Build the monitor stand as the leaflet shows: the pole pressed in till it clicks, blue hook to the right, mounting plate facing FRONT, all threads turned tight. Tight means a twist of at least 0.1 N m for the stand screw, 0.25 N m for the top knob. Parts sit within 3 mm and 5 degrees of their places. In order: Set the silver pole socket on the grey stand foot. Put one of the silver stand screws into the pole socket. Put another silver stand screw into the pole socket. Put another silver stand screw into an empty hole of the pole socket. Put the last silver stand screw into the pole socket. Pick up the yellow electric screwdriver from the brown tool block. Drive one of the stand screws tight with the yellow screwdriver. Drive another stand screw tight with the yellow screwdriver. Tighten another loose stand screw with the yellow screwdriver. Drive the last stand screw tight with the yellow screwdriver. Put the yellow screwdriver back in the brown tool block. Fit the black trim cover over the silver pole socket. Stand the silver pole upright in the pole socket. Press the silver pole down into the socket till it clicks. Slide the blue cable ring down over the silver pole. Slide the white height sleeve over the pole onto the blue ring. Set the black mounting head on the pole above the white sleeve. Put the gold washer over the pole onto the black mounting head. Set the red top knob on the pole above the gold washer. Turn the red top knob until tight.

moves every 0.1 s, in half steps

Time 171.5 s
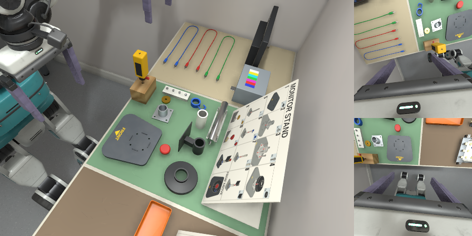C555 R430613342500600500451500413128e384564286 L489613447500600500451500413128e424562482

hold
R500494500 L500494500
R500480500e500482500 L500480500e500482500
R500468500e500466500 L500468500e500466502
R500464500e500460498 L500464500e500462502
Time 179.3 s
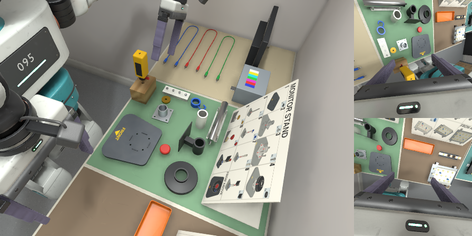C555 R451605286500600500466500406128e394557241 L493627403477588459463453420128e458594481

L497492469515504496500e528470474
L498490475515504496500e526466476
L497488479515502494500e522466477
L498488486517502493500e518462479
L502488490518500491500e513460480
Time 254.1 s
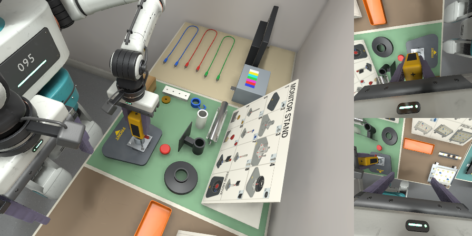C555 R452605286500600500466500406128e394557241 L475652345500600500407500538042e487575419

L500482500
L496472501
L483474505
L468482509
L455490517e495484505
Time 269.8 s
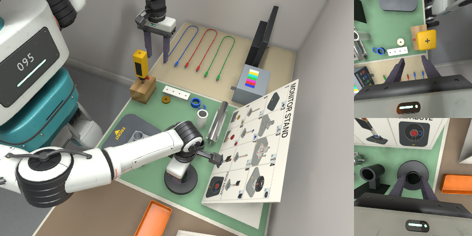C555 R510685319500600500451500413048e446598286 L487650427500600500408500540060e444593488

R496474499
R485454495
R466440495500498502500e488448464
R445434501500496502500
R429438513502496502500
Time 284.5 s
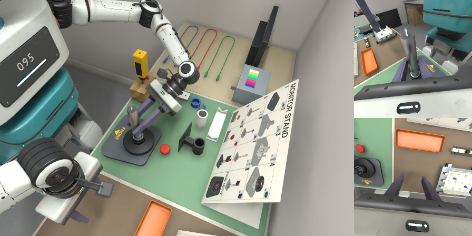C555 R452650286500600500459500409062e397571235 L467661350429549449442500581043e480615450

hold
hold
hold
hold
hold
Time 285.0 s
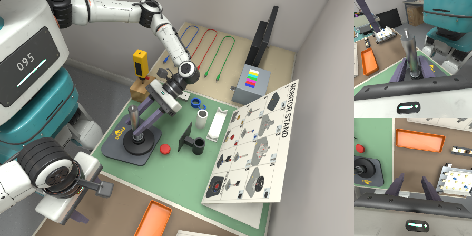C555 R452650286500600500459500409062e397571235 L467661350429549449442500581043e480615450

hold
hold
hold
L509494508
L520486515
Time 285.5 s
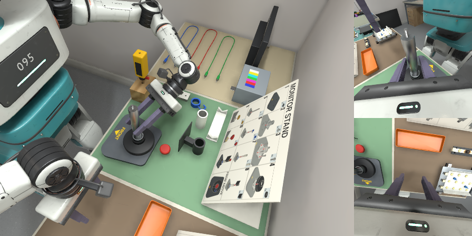C555 R452650286500600500459500409062e397571235 L468660351429549449442500581043e479615450

L535474524501500496500
L542466529505500493500
L536462526513500484500
L527458519518500475471
L518454513521500471500
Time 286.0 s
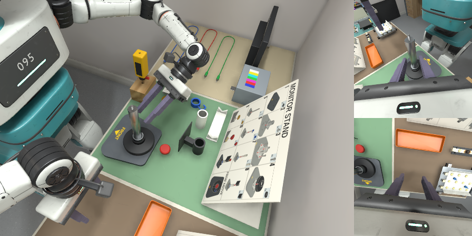C555 R452650286500600500459500409062e397571235 L477651357436562454442500581043e480607452

L513454510521500471500e509444497
L505452505523500469500e509442491
L498452498523500469500e508444485
L493452493521500471500e510444477
L489454492521502471500
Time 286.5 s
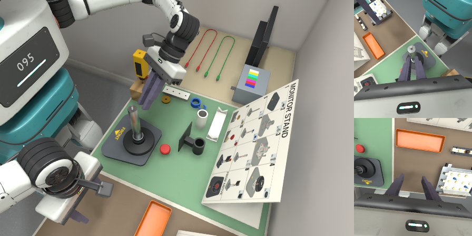C555 R452650286500600500459500409062e397571235 L478639358455583467441500581014e483592449

L485456492523502469500
L484456487523500469500
L480458485521500471500
L478464484521500471500
L480482487521500473500
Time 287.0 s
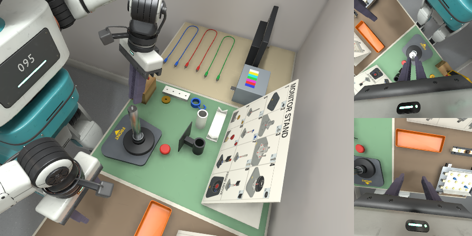C555 R452650286500600500459500409062e397572235 L473626355485598489442500581014e485576436

L483502489518500475500
L491518492513500482500
L496524497508500489500
L500518500
hold
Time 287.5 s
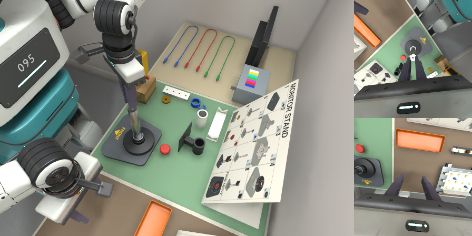C555 R452650286500600500459500409062e397572235 L471630353500600500441500581014e485571427

hold
hold
hold
L500510500
L500518500
L500524500
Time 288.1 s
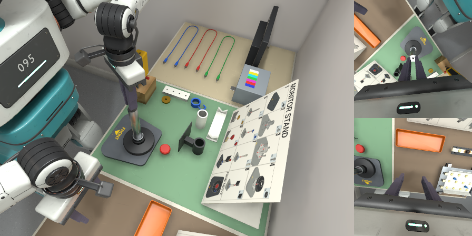C555 R452650286500600500459500409062e397572235 L471632353500600499442500581014e485572427

L500526500
L500522500e502504500
L500514500
L500506500
hold
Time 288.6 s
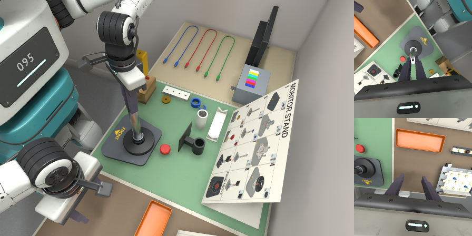C555 R451650286500600500459500409062e397571235 L471636353500600499441500581014e486573427

hold
L500516500
L500524500
L500532502
L500538500
hold
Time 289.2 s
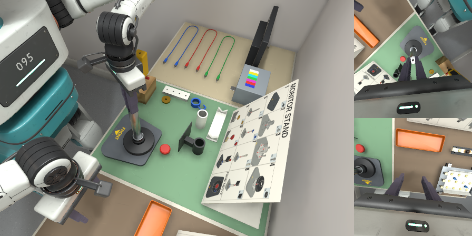C555 R451650286501600500459500409062e397571235 L471636353501600499441501581015e486574427

L500540500
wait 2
L500530500
L500518500
L498508500
L498500500500502500485
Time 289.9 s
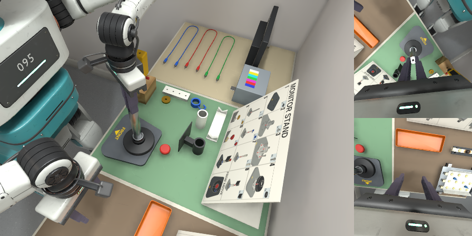C555 R451650286500600500459500409062e397572235 L471636353500600500441500581015e486574427

L498498500
hold
L500498500
hold
hold
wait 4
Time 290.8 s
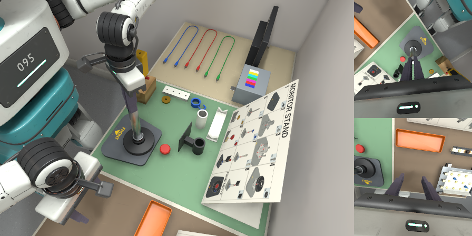C555 R451650286500600500459500409062e397571235 L471636353500600500442500582007e486574427

L502498500
hold
hold
L502496500
hold
L502494500
L502492500
hold
hold
hold
L502494500
L502498500500498500511
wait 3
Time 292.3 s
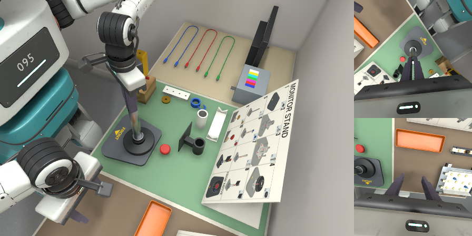C555 R452650286500600500459500409062e397571235 L471636353500600500442500581007e486574427

hold
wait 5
L498502500
hold
hold
hold
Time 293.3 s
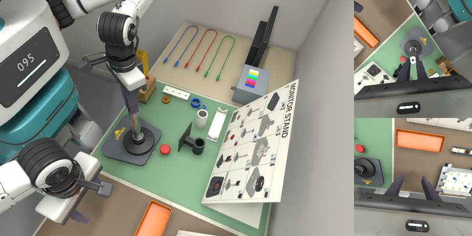C555 R452650286500600500459500409062e397571235 L471636353500600500441500581018e486574427

L500486500
L502472500
L509462508500490498500e491474505
L518460515503480496540
L534478528505472495540
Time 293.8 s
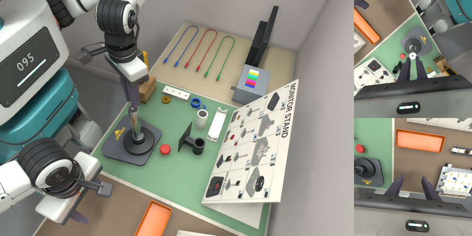C555 R452650286500600500459500409062e397571235 L473628355501600501436500577018e484569428

L547502538505468495540
L552520543507464495540
L552528543507462495540
L550532542507464495526
L550534542507464495500e496510524
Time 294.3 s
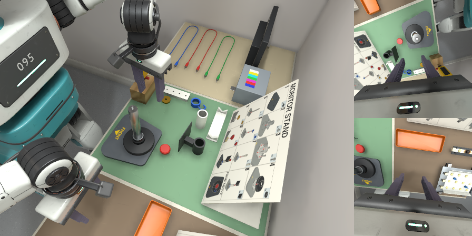C555 R452650286500600500459500409062e397571235 L485632365504600507416500554058e484572436

L548534540507464495500
L546534540507464497500
L546536540509464497500
L544538540509464497500
L544536539509464497500
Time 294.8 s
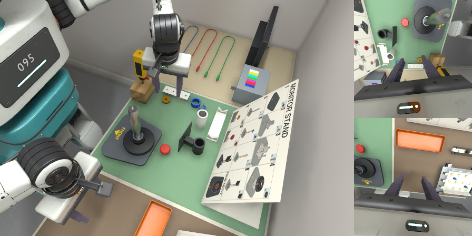C555 R452650286500600500459500409062e397572235 L499643377503599516402500519061e484576440

L544538540509464497500
L543538537508464499500
L543536537508466499500e502508500
L541538537508466499500
L541538535506464499500
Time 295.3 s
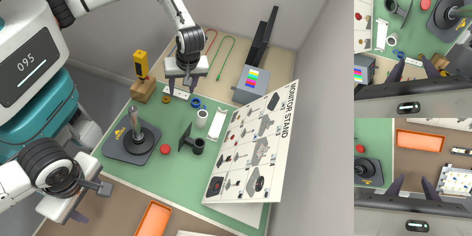C555 R452650286500600500459500409062e397571235 L511653388496597524401500484061e485580441

L537538532506466501500
L535536532508470501500
L535538532508468501500
L537544532506464503500
L537548532506464503500
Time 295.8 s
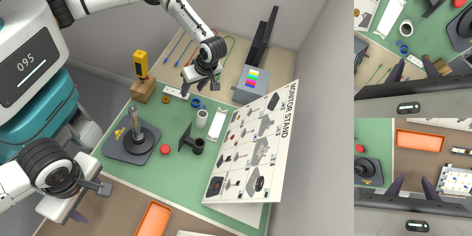C555 R451650286500600500459500409062e397571235 L521664397485595527412499453061e486587438

L534550530508464503500
L528554525508464503500
L521558520506466503500
L513548510504478501500
L506534503502490500500
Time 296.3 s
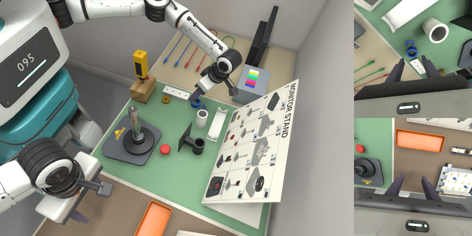C555 R452650286500600500459500409062e397571235 L528679403473593526430500428061e489597430

L502516500
hold
L500500500
hold
hold
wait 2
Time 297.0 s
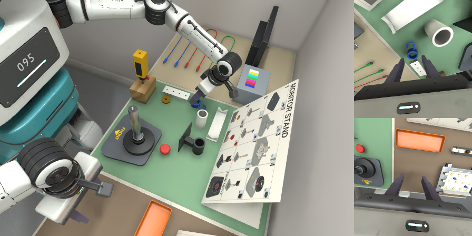C555 R452650286500600500459500409062e397571235 L528681403473593526431500428061e489598429

L500510500e501498496
L500520500
L500530500
L500536500
L500532500
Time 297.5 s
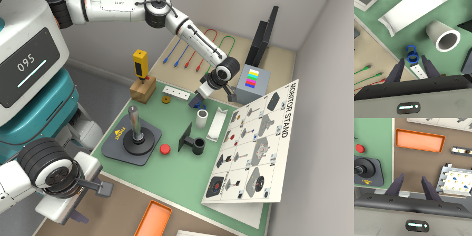C555 R452650286500600500459500409062e397572235 L528687403473593526431500428061e489601428

L500522498
hold
hold
L502500500500500500460
L500500500500500500460
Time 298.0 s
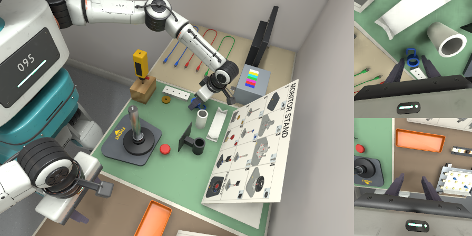C555 R452650286500600500459500409062e397572235 L528690403473593526431500428061e489602426

L500500500500500500460
L500500502500498500460
L500500500500500500490
L500500500500500500490
L500500500500500500490
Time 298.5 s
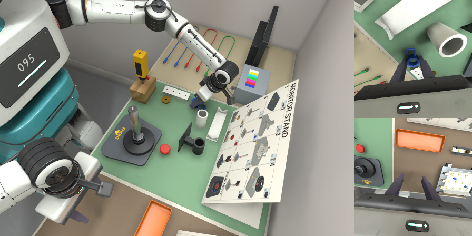C555 R452650286500600500459500409062e397572235 L528690403473593526431500428042e489603427

hold
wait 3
L500488500
L498472498500504500500
L489448490500514500500
L477432482500524500500e498452522
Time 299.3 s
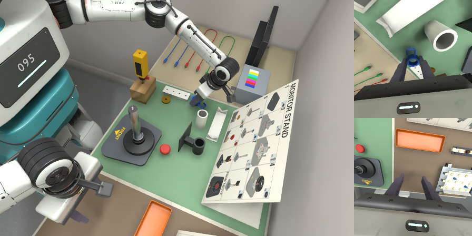C555 R452650286500600500459500409062e397572235 L528686402474593526429500429042e489599429

L466426472500530500500e497446518
L457428465500532502500
L455438464502528502500
L457444465500526502500
L457448465500526502500
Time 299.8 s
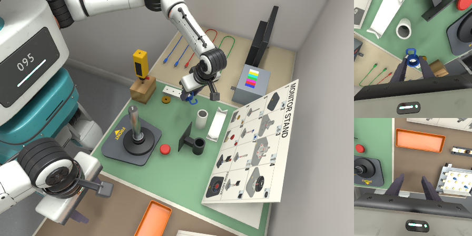C555 R452650286500600500459500409062e397571235 L518667394482593533413501451042e488587432

L457448463500526502500
L454448458500526500500
L450446458500528500500e497464481
L446442455502532502500e496460473
L443438450500534502500e491446466
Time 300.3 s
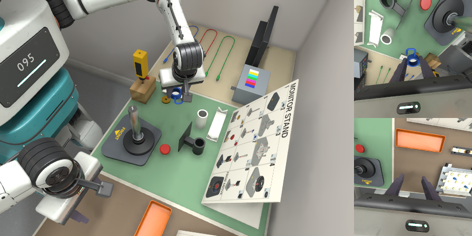C555 R452650286500600500459500409062e397571235 L505652383492593536403501476042e487578429

L441440450500532502500e488440464
L443444452500530502500e482436461
L452452458500526502500e484450463
L459460463500524500500e487466470
L456456460500526500500e481460465
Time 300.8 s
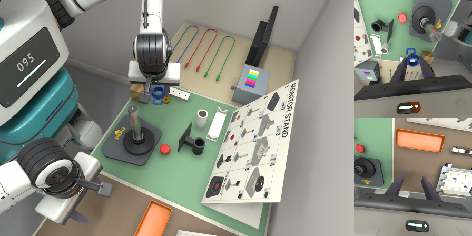C555 R452650286500600500459500409062e397571235 L489636370503593537400500507042e483564419

L445450451500530502500e473448455
L438450445500532502500e471454451
L440458446500532500500e475468451
L450478456500526500500
L463500468500520502500
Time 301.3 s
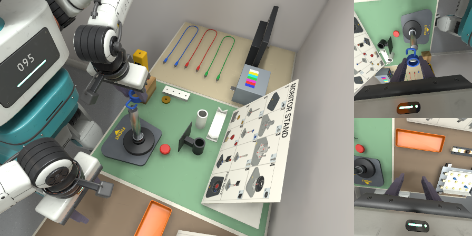C555 R451650286500600500459500409062e397571235 L475625357513593535406500533042e476553406

L477516480500514502500
L489522490
L498516498498502500500
hold
hold
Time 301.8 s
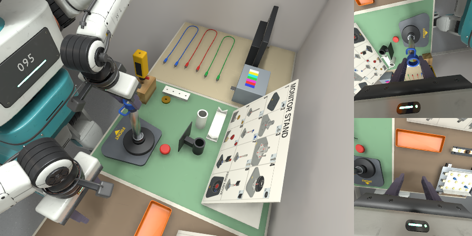C555 R452650286500600500459500409062e397571235 L471628353515593534409500541042e476555403

hold
hold
L502510500500502500500
L504522501500504500500
L502528500
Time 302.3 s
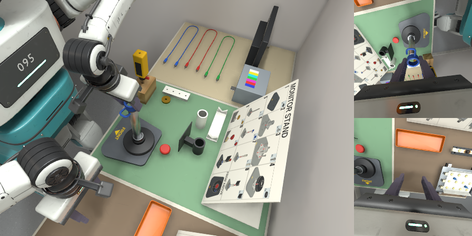C555 R452650286500600500459500409062e397572235 L471632353516593533410500543042e477556403

L502528500
L500526500
L500526500
L500540500e504510490
L500556500
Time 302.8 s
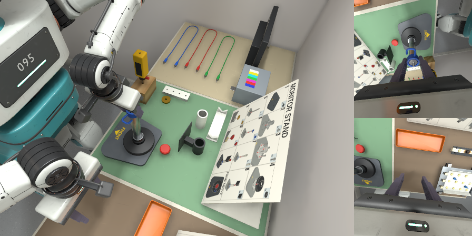C555 R452650286500600500459500409062e397571235 L472641353516593533410500543042e479559402

L500568500
L500572500
L500574500
L500574500
L500574500e507534481
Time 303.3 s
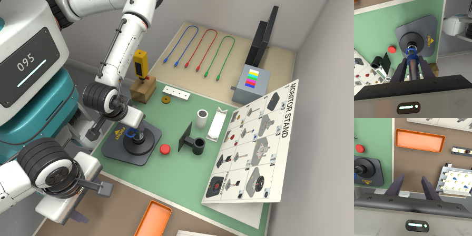C555 R452650286500600500459500409062e397571235 L472659353516593533410500543042e482569398

L500572500e505532481
L500560500
L500546500
L500530500
L500518500
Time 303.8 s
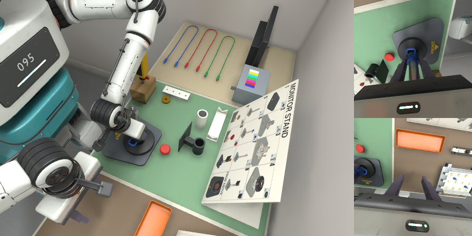C555 R452650286500600500459500409062e397571235 L472674353516593533410500543042e483577394

L500508500
hold
hold
L500502500500500500514
hold
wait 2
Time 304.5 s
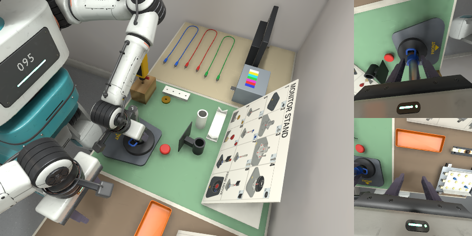C555 R452650286500600500459500409062e397571235 L471675353516593533410500543056e483578394

hold
hold
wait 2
L499486496
L496472489
L493454483
